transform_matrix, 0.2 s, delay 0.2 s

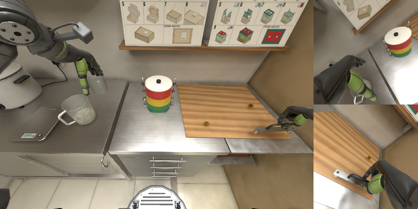R 393 -589 112, -1 1 -100, 100 -5 -1, 0, tips 15 36 124, 17 56 124, 6 44 65, -10 41 57, -21 40 52. L 432 231 317, 0 0 -100, -100 0 0, 96, tips 15 12 123, 21 -106 124, 4 -106 125, -13 -107 122, -28 -104 102. Base. Head 0 46. Camera 102 5 541, 70 0 -72, 0 -100 0
right matrix: 0.052 0.999 -0.005 0.393 0.999 -0.052 0.009 -0.589 0.008 -0.006 -1.000 0.112; gripper: 0.000; thumb: 0.015 0.036 0.124; index: 0.017 0.056 0.124; middle: 0.006 0.044 0.065; ring: -0.010 0.041 0.057; little: -0.021 0.040 0.052
left matrix: 0.001 -1.000 0.001 0.432 -1.000 -0.001 0.000 0.231 0.000 -0.001 -1.000 0.317; gripper: 0.096; thumb: 0.015 0.012 0.123; index: 0.021 -0.106 0.124; middle: 0.004 -0.106 0.125; ring: -0.013 -0.107 0.122; little: -0.028 -0.104 0.102
base: 0.000 0.000 0.000
head: 0.000 0.800

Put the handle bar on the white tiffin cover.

right matrix: 0.051 0.999 -0.007 0.423 0.999 -0.051 0.008 -0.516 0.008 -0.007 -1.000 0.159; thumb: 0.016 0.048 0.120; index: 0.018 0.045 0.120; middle: 0.006 0.045 0.063; ring: -0.011 0.042 0.056
left matrix: 0.001 -1.000 0.002 0.432 -1.000 -0.001 0.000 0.231 0.000 -0.002 -1.000 0.317
